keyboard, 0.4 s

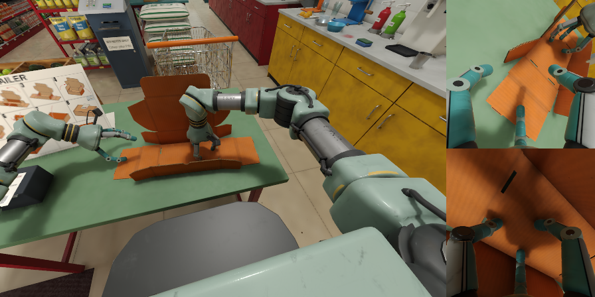R -85 531 431, -1 100 0, -96 0 -28, 66, tips 0 -43 146, 31 17 146, -40 23 146. L -376 487 428, 71 64 29, 70 -69 -18, 104, tips 0 60 147, 52 -30 147, -52 -30 147. Base. Camera 547, 0 77 64, 100 0 0

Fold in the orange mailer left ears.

R> z18 thumb 0 -3 0 index 9 7 2 L> d2 w1 e1 x1
